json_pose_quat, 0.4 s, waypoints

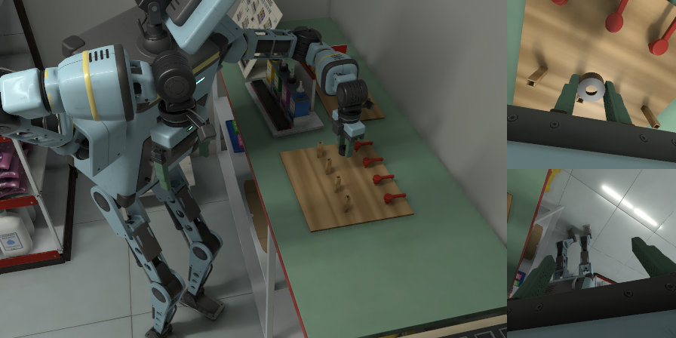R 356 -244 429, 0 0 -100, 0 -100 0, 110. L 454 364 100, 1 1 -100, 84 -54 1, 35. Base. Camera 888 -787 1091, -42 62 -67, 83 56 0
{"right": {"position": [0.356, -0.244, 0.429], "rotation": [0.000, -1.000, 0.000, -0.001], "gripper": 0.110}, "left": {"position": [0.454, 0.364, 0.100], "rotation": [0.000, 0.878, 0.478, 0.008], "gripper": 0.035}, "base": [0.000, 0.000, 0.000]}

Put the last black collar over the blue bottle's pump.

{"right": {"rotation": [0.000, -1.000, 0.000, -0.002]}, "left": {"position": [0.353, 0.426, 0.161], "rotation": [-0.003, 0.668, 0.744, 0.001], "gripper": 0.025}}
